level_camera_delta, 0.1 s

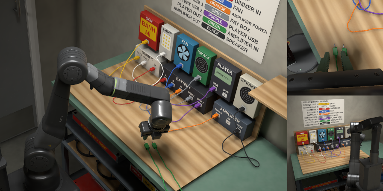R 117 1266 1307, -12 91 39, 95 0 30, 28. Base. Camera 1357, 5 63 78, 100 -7 0

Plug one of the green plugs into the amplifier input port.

R497513501500500500496 B500500500
